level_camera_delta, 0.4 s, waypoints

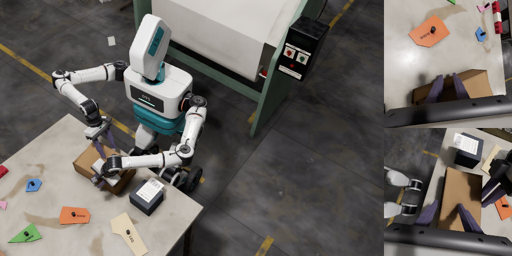R -343 1401 962, 25 93 -26, -51 -11 -85, 65. L -383 1449 815, -46 88 15, -73 -47 50, 30. Base. Camera 1513, 4 78 62, 100 -5 0

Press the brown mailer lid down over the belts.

R501514503521500488499 L501500499500500500500 B500500500
